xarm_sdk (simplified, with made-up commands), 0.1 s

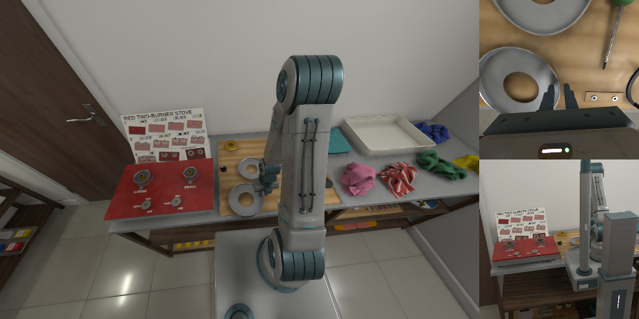R 353 -3 45, 0 0 -100, 13 -99 0, 18. Base. Camera 0 144 759, 63 -6 -78, -9 -100 0
arm.set_servo_cartesian([353.2, -3.1, 44.9, -179.7, 0.1, 7.6])
arm.set_gripper_position(142)
base.move(0.0, 0.0, 0.0)

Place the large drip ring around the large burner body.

arm.set_servo_cartesian([353.1, -3.0, 35.2, -179.8, 0.1, 7.6])
